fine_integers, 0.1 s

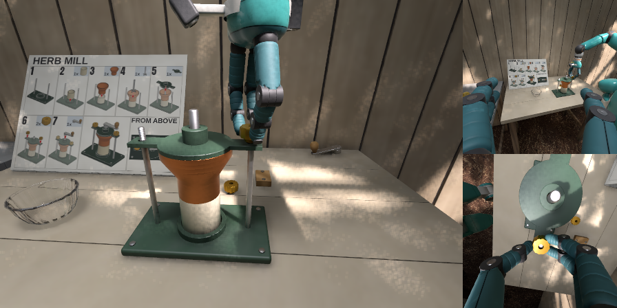R 395 -170 170, -1 0 -100, 97 -26 -1, 17, tips 0 -18 145, 12 16 146, -12 17 146. L 247 439 376, 68 -72 -10, -73 -69 0, 126, tips 0 75 145, 12 -74 147, -12 -74 147. Base. Head -26 23. Camera 191 -41 234, 83 -41 -39, -44 -90 0
39521,-17026,16952,-24874,-19089,133,1735,0,-1773,14482,1151,1644,14580,-1152,1702,14615,24741,43938,37615,18439,-8000,16629,12610,0,7515,14544,1151,-7409,14652,-1151,-7410,14652,0,0,0,-4572,3983

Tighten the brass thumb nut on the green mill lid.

39564,-16931,17043,-28933,-12062,150,279,0,600,13378,1152,-108,13876,-1152,-185,13874,24737,43962,37570,18441,-7997,16623,12610,0,7516,14543,1151,-7410,14652,-1152,-7410,14652,9,5,0,-4549,3981
